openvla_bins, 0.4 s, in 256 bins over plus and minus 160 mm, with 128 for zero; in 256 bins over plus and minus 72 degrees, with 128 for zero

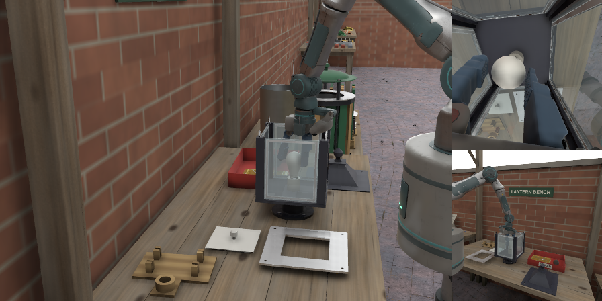R 247 38 1607, 0 96 29, 82 16 -55, 66. Base. Camera 684, -1 -96 -29

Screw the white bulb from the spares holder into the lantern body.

130 122 146 128 51 105 188 128 128 128
